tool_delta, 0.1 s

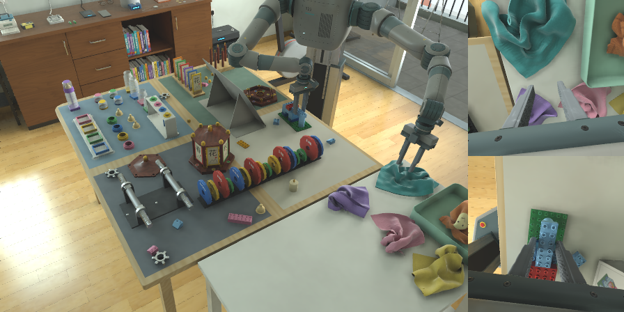R 344 1160 1772, 0 100 0, -89 0 -46, 41. L 707 1079 1240, -15 98 -10, 58 1 -82, 48. Base. Camera 2024, 0 64 77, 100 0 0

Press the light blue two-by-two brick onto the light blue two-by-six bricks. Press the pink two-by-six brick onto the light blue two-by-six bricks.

R493495474501500498500 L500500500 B500500500
